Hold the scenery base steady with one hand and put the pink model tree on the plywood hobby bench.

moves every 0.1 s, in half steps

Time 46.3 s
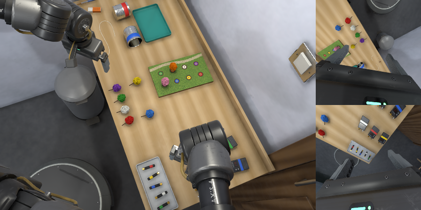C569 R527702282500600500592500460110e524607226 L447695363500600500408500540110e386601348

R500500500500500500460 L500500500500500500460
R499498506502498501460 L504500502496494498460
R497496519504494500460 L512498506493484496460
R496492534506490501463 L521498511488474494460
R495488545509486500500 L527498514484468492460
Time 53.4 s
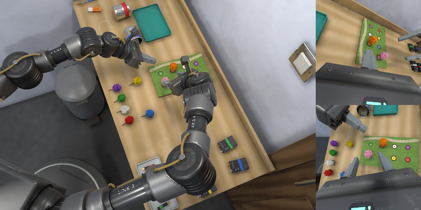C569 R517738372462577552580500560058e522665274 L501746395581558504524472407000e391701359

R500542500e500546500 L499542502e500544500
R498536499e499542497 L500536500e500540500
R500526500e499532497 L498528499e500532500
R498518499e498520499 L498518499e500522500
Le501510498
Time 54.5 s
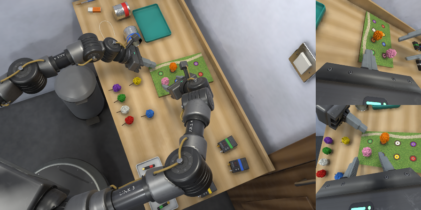C569 R517746372462577552580500560058e521675274 L501754395581558504524472407000e391711359

L497526492
L497528492
L497526492
L498520495
L499520497
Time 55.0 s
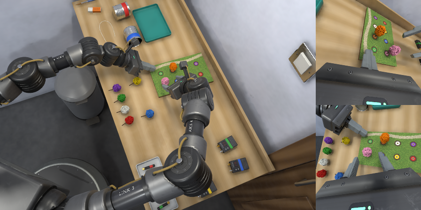C569 R516746371462577552580500560058e521675274 L501758394582557505524473407000e388715362

L499518497
L499516497
hold
hold
hold
R491518513
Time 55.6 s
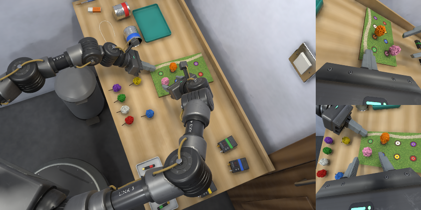C569 R516746371462577552580500560058e521675274 L501758394582557504524473407000e388715362

R482534522 L500514496
R478540525
R483530520
R486526518
R490522515
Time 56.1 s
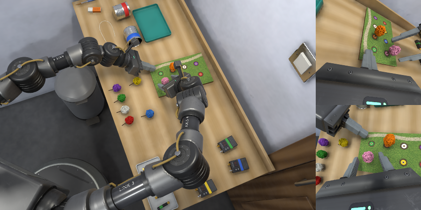C569 R512753376462577552580500560058e521678279 L501758394582557505524473407000e388715362

R495516511
hold
hold
R500502500500500500471
hold
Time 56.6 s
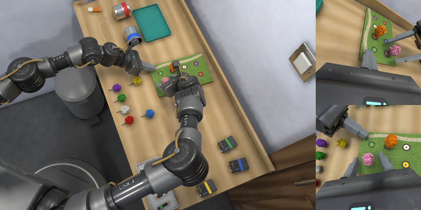C569 R511755377462577552580500560058e521679281 L501758394582557505524473407000e388715362

hold
hold
hold
hold
R502500501
R502494501500500500493
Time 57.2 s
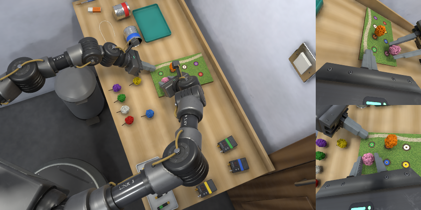C569 R511755377462577552580500560035e521679281 L501758394582557505524473407000e388715362

R502488501500500500504
hold
hold
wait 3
R502500501
hold
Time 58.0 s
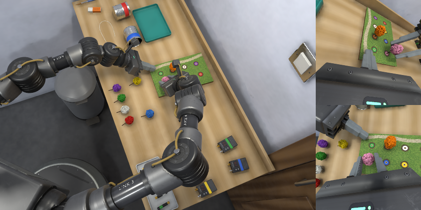C569 R511753377462577552580500560035e520679280 L501758394582557505524473407000e388715362

hold
R504502502
hold
hold
hold
R501482498498498499500
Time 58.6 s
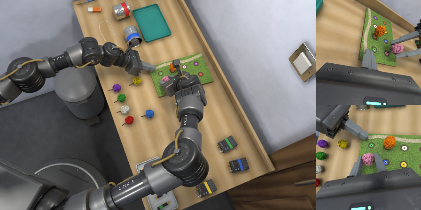C569 R511753377462577552580500560035e520679280 L501758394582557505524473407000e388715362

R503462495497496496500
R510456485495490488500
R514470473492484480500
R518484469490480477500
R518496469487478473500
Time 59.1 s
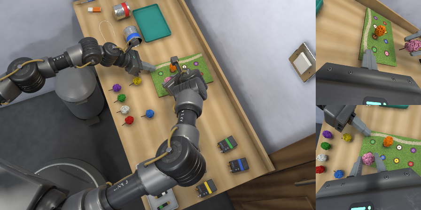C569 R514745373467583544573493568035e516669280 L501758394582557505524473407000e388715362

R518504469487476473500
R517508471488476471500
R521510468488476471500e477476513
R522510466487478473500e483482511
R522510466487478473500e489488508
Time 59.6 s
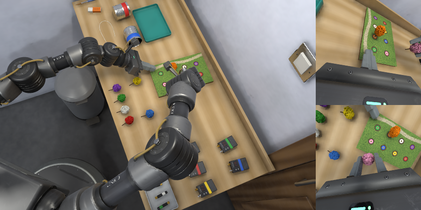C569 R519746363482594528553485583035e510661283 L501758394582557505524473407000e388715362

R522510466488478471500e492492507
R520510465486476470500e495498504
R521510464485476472500e495498504
R522510466487478473500e496496503
R524510467487478473500e497496501
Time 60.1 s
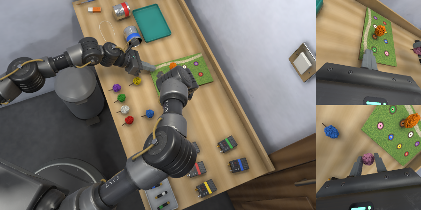C569 R524748355500599517533484593035e509660283 L501758394582557505524473407000e388715362

R523508469488476471500e497496501
R521508468488476471500e497498501
R519508472487478473500e497498501
R519510476487478473500e498502504
R517514480489480474500e499504506
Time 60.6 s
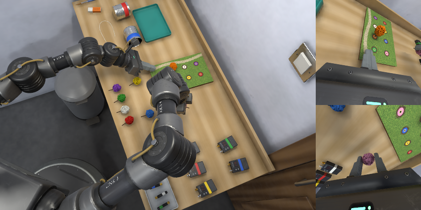C569 R529750347522597508510489599035e508660284 L501758394582557505524473407000e388715362

R515518480491482478500e500504504
R512522486492484480500e501508507
R512528490491484482500e503514513
R509532496491486482500e504522518
R505532498492486485500e506524519
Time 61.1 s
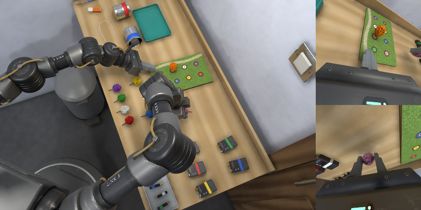C569 R531756343539592505493497600035e509663286 L501758394582557505524473407000e388715362

R504530500495490488500e508524515
R504524502497494492500e505518512
R502522501
R500520500498498499519
R502514501
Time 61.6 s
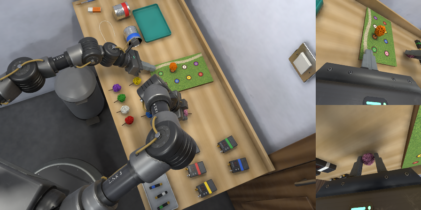C569 R532762343544590505488500599040e510667289 L501758394582557505524473407000e388715362

hold
hold
hold
hold
hold
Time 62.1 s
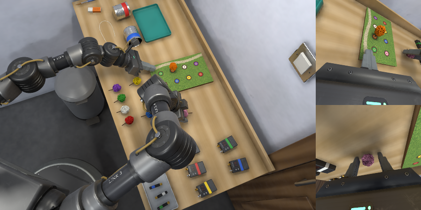C569 R532762343544590505488500599054e510668289 L501758394582557505524473407000e388715362

hold
hold
hold
hold
hold
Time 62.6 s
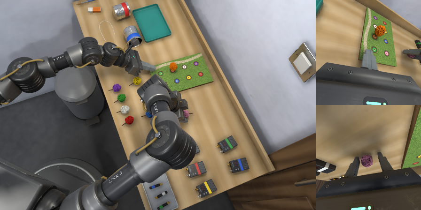C569 R532762343544590505488500599054e510668289 L501758394582557505524473407000e388715362

hold
hold
hold
hold
hold
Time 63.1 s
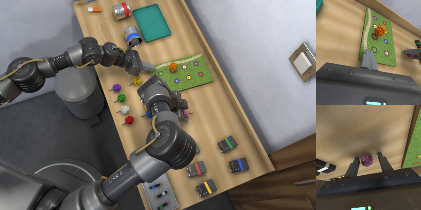C569 R532762343544590505488500599054e510668289 L501758394582557505524473407000e388715362

hold
hold
hold
hold
hold
